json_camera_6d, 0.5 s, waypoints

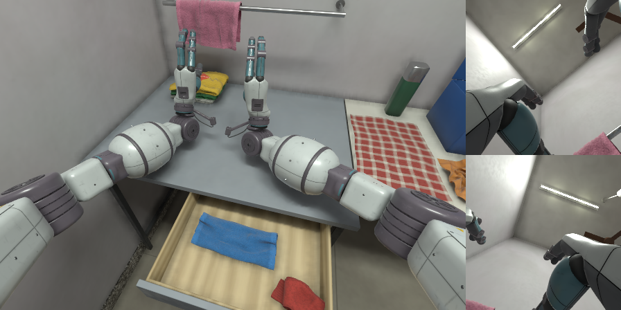R 63 -287 691, 2 -95 30, -2 -30 -95, 119, tips 21 -14 152, 30 128 154, 5 130 154. L -124 -336 741, 15 -94 29, 7 30 95, 119, tips 22 14 152, 30 -129 154, 6 -131 155. Base. Head 7 45. Camera 1355, 0 -71 -70
{"right": {"position": [0.063, -0.287, 0.691], "rotation": [-1.000, -0.015, 0.024, -0.018, -0.303, -0.953], "gripper": 0.119, "thumb": [0.021, -0.014, 0.152], "index": [0.030, 0.128, 0.154], "middle": [0.005, 0.130, 0.154]}, "left": {"position": [-0.124, -0.336, 0.741], "rotation": [0.987, 0.122, -0.107, 0.065, 0.305, 0.950], "gripper": 0.119, "thumb": [0.022, 0.014, 0.152], "index": [0.030, -0.129, 0.154], "middle": [0.006, -0.131, 0.155]}, "base": [0.000, 0.000, 0.000], "head": [0.121, 0.779]}

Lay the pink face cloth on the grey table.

{"right": {"position": [0.063, -0.287, 0.690], "rotation": [-1.000, -0.015, 0.024, -0.018, -0.302, -0.953], "gripper": 0.119, "thumb": [0.021, -0.014, 0.152], "index": [0.030, 0.130, 0.154], "middle": [0.005, 0.131, 0.154]}, "left": {"position": [-0.124, -0.335, 0.740], "rotation": [0.987, 0.122, -0.107, 0.065, 0.303, 0.951], "gripper": 0.119, "thumb": [0.022, 0.014, 0.151], "index": [0.030, -0.129, 0.154], "middle": [0.006, -0.130, 0.154]}, "base": [0.116, 0.010, 0.069], "head": [0.121, 0.779]}
